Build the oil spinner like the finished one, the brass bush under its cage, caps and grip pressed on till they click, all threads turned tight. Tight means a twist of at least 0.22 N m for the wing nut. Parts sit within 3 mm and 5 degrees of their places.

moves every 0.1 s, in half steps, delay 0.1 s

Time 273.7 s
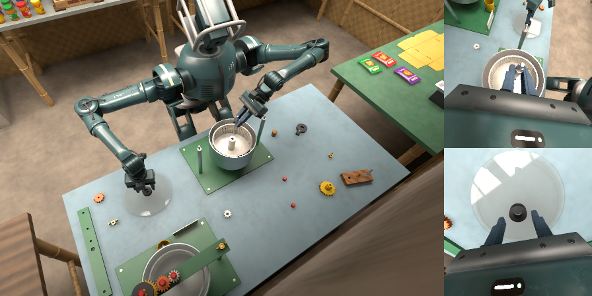C557 R432754362500600499598500519054e381688417 L525694409440571463447499585014e613657482

R500500500 L497530503
L500520500
R500500500 L500510500
L500502500
hold
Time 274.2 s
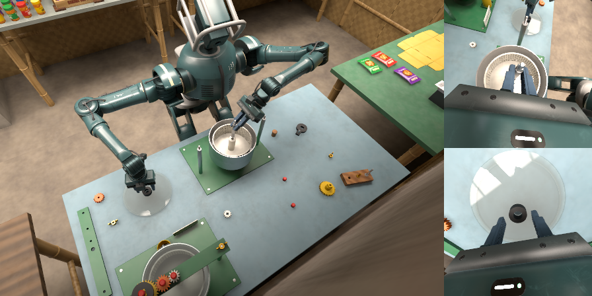C557 R432754361500600499598500519054e381688417 L524700409440571463448500585014e613659480

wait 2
L500502500
L500506500
L501510502501502502500
L500510503
L501510502
L500510500
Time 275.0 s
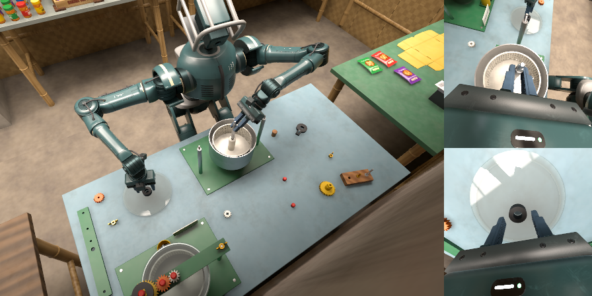C557 R432754361500600499598500519054e381688417 L524702409439570464448499586014e614661480

L500512500
L498512501
L500510500
L500510500
L500510500
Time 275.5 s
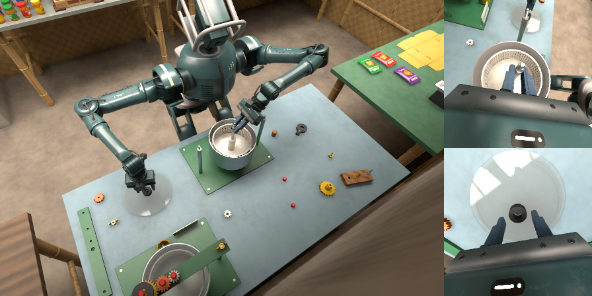C557 R432754361500600499598500519054e381688417 L524705409439571464448499586014e614662479

L500510500
L500510500
L500510500
L500510500
L500510500
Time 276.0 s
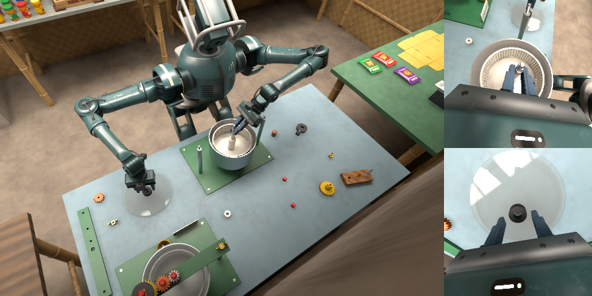C557 R432754361500600499598500519054e381688417 L524708409439571464448499586014e614663479

L500510500
L500512500e500498500
L500512500
L500510500
hold
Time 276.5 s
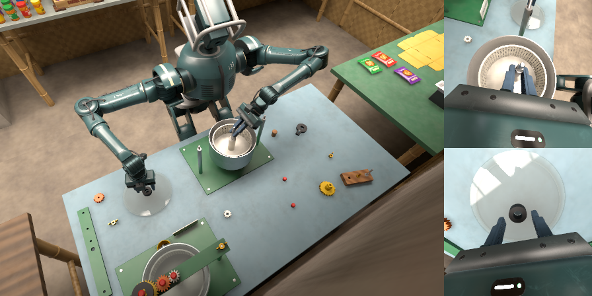C557 R432754361500600499598500519054e381688417 L524711409439571464448499585014e614663478

hold
L500502500
L500502500500500500512
hold
hold
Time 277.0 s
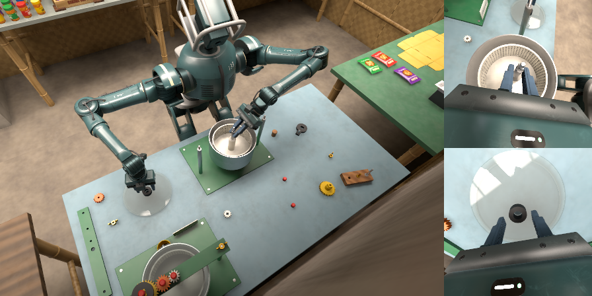C557 R432754361500600499598500519054e381688417 L524712409439571464448499585023e614664478

hold
hold
hold
hold
hold
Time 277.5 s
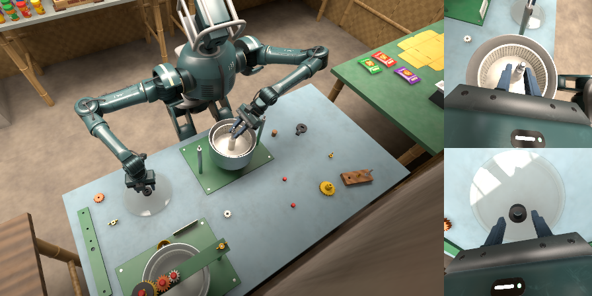C557 R432754361500600499598500519054e381688417 L524712409439571464448499585026e614664478

hold
hold
R499510498
R500520497500498500495
R500528497
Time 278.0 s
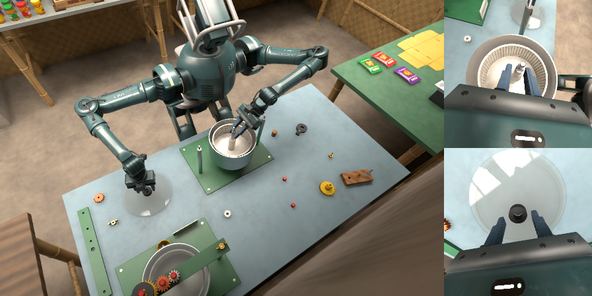C557 R432756361500600499598500519054e381688417 L524712409439570464448499585026e614664478

R500530500
R498522501
R500512500
hold
hold
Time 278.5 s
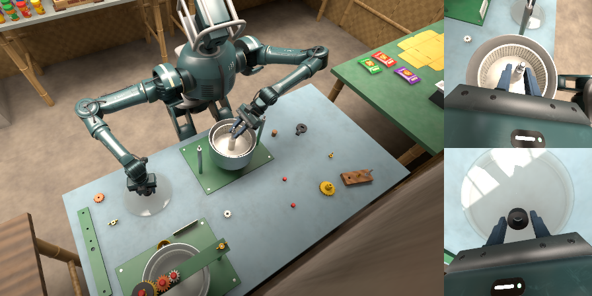C557 R432761361500600499598500520049e382688416 L524712409439571464448499585026e614664478

R500500500500500500460
R500500500500500500460
R500500500500500500460
R500500500500500500463
hold
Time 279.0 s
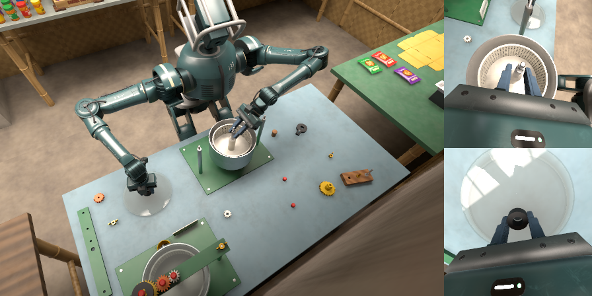C557 R432761361500600499598500520037e382688415 L524712409439571464448499585026e614664478

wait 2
R500478500 L500480500
R500452500 L501454502
R500418500 L508424501
R500392500 L526412500502498496500
R507378499 L565452501507494489500
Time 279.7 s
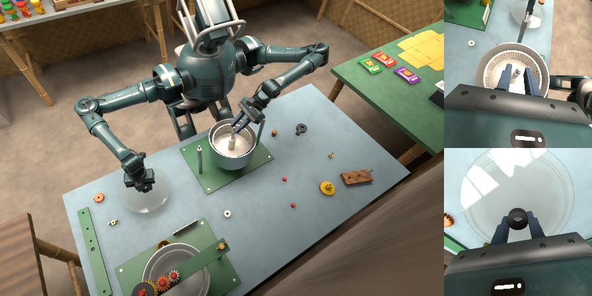C557 R432748361500600499598500519037e381688417 L525700409439571464448499585026e614661480

R517376496 L603506504510492484503e520504548
R543388486500498500500 L620540506512490483500e524514552
R569404478 L620550506512490483500
R593432472500496500500 L619552504512490483500
R609454466500494500500e576464416 L622554505513490484500
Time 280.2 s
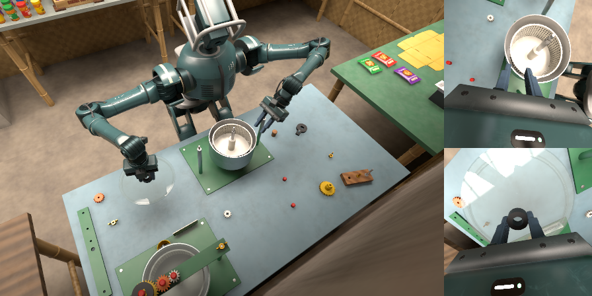C557 R443718358501600499598500520037e386685408 L554704410453582467441499581029e619662492

R618464464498494501500e584460420 L623552506515488483500
R618466464498496501500e590464427 L619550507513488482500
R617468473500496500500 L617550506512490483500
R619466482500494497500 L619552507513490484503
R620462499499492498500 L620552509515490483500e503510503
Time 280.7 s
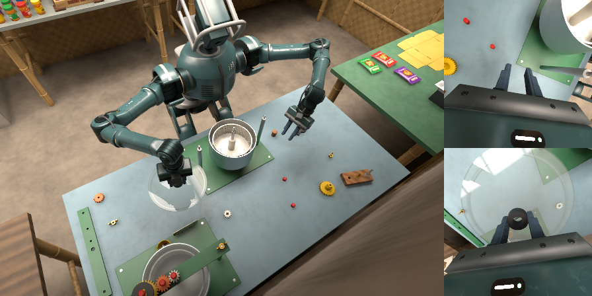C557 R476708349500600499597501525037e410676386 L588718412469591473433500574029e622668499

R615460518499494498500 L619548507515490483500e501506494
R608456544499494498500e579456483 L620548506516490485500e500510487
R594458566500494500500e567452495 L619550507514490486500e499512480
R578460584500494500500e552448504 L617548508514490486500
R565462599502494499500e539450510 L619548507516490485500
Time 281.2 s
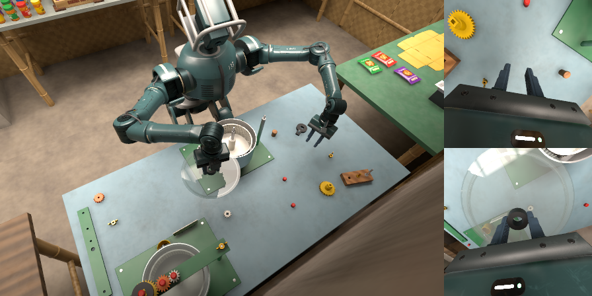C557 R505697360500600498595501531037e434665379 L621732413485598484426499568032e622671498

R551464608502494499500e536458510 L617548508516490485500
R543466614500494500500e536466510 L614552508516490485500
R540468614500494500500e540466511 L597558506513492487500
R539468615500494500500e545464515 L578566504510492490500
R536478609e548466515 L544560501505496493500
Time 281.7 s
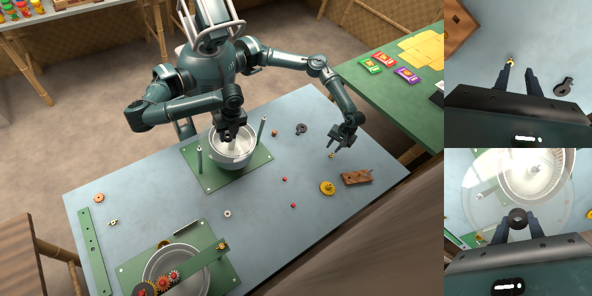C557 R519688390500600498593500536037e445653382 L651747415497600498421499561032e620678485

R533492599502496499500e545472515 L514544499
R522518569 L500524497
R513542538
R504544515
R501530504
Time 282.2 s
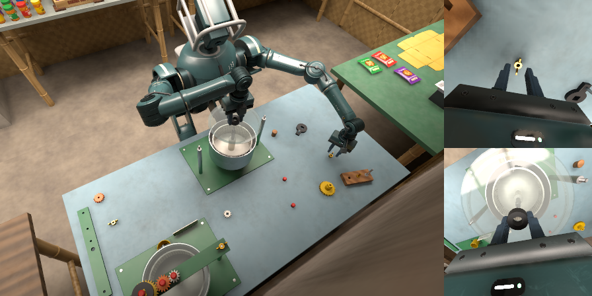C557 R526692410501600499592500538037e456649384 L655755415499600499420500560032e618684480

R500514500
R499504498500498500500
hold
R500498500
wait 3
R500508500
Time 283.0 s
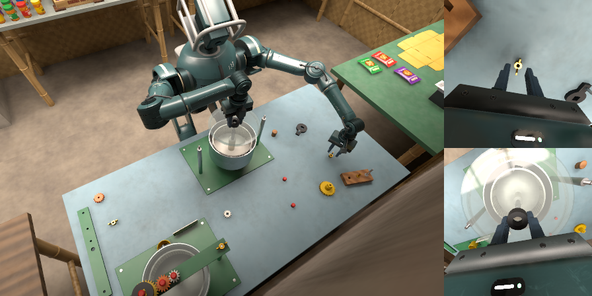C557 R526695410501600499592500539037e456651383 L655755415500600499420500560032e618684480

R502520499
R502530499
R500536500
R500538500
R500538500e499512496
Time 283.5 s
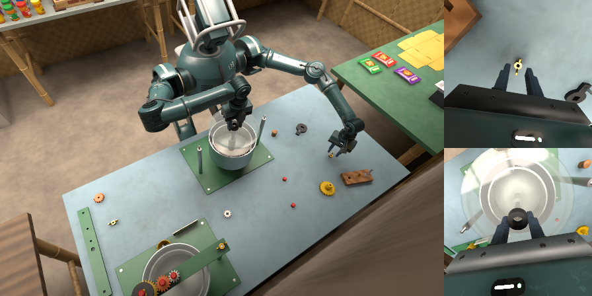C557 R526701410501600499592500539037e456654382 L655755415500600499420500560032e618684480

R499540498e499512496
R499538498e501514494
R500532500
R500526500
R500518500
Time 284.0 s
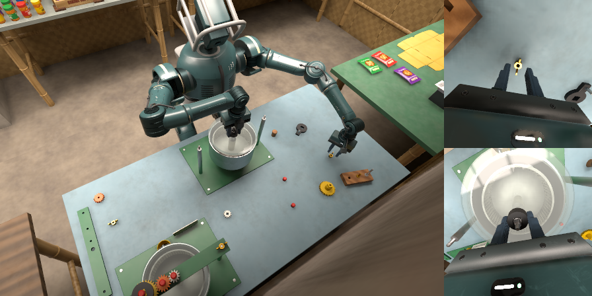C557 R526712410501600499592500539037e456658380 L655755415500600499420500560032e619684480

R500514500
R498512501
R498510501
R500506500
hold
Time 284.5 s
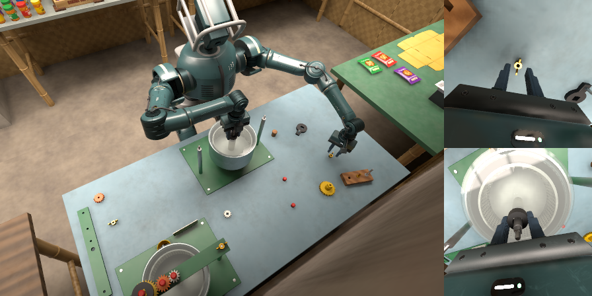C557 R526716410501600499592500539037e457660379 L655755415500600499420500560032e619684480

hold
R500500500500500500514
hold
hold
hold
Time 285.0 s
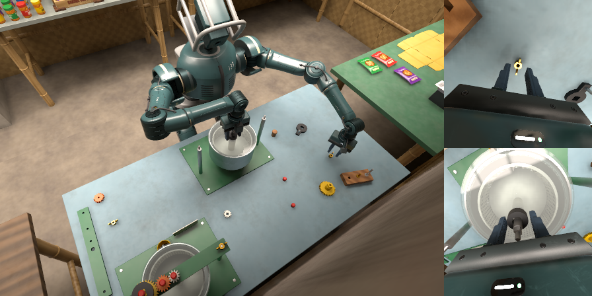C557 R526717410501600499592499539051e456660379 L655755415500600499420500560032e619684480

hold
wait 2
R500478500
R500452500
R499418498500502500500
R492398493501506502500e487454518
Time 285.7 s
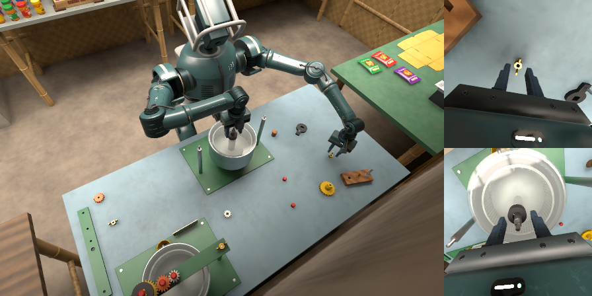C557 R526709410501600499592500539051e456658380 L655755415500600499420500560032e618684480

R466414476504522502500e457466514
R435448455507540502500e424492505
R417492438510550502500e403518498
R411524433510556502503
R411538433508558501500
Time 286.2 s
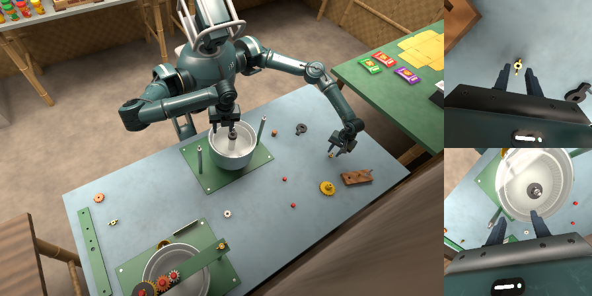C557 R511695399500600505600499508051e441653382 L655755415500600499420500560032e618684480

R411540433510558500500
R411538433510558500500
R412538432509556498500e407544531
R414538431507556497500
R414536431509558495500
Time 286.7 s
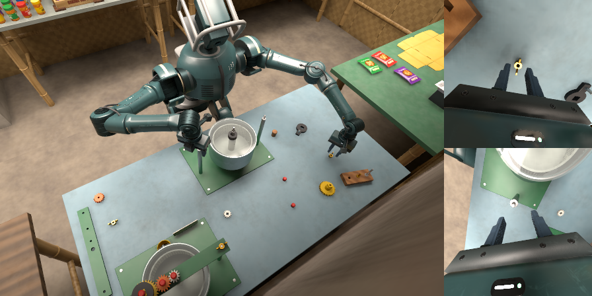C557 R486706380508599513588499453054e412667387 L655755415499600499420500560032e619684480

R414536431509558495500
R414536431506556495500
R414536428505556493500
R414536428504556492503
R415536427502556493500
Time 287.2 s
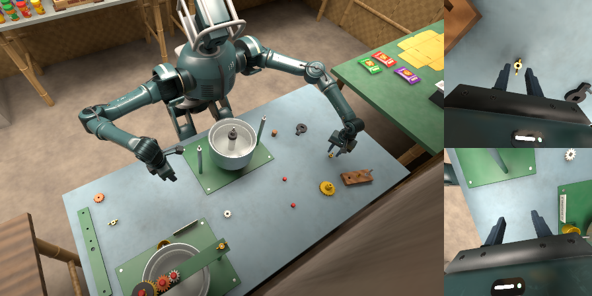C557 R461716360522597512551500414054e394680399 L655755415500600499420500560032e619684480

R414536425502558493500
R414536425501558492500
R414536425500558490500
R413536424500558490500
R412536422498558491500
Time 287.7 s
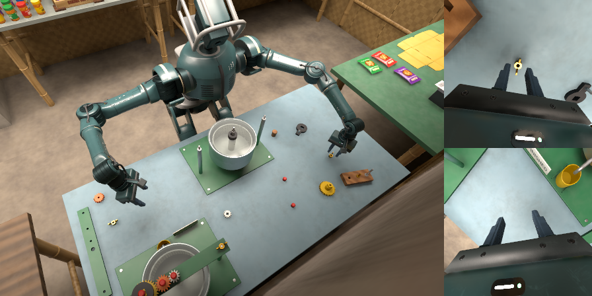C557 R437726340534594499497500400057e386686408 L655755415500600499420500560032e619684480

R412536422495556491500
R413536424495556491500
R410536421495558491500
R413536421494558492503
R412536422492556493500
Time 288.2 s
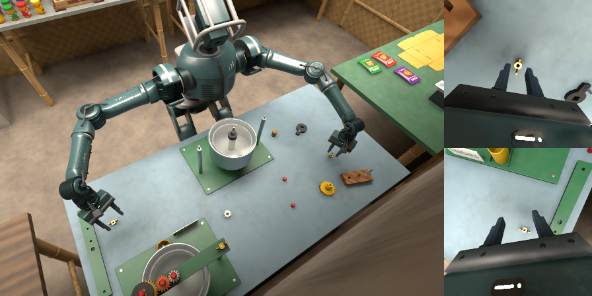C557 R411737319536591477445500416057e386687408 L655755415500600499420500560032e619684480

R414536425492554493500
R426540434493548495500
R439544444493540498500
R461552462494526499500
R482558478497514500500e529510469
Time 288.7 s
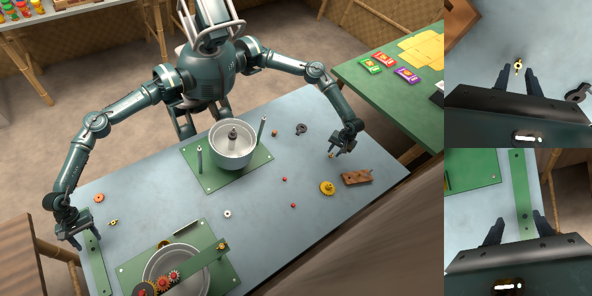C557 R389748302525587458414500449060e394688399 L655755415500600499420500560032e619684480

R496550488e527508479
R499530493497500500500
R502514499
hold
hold
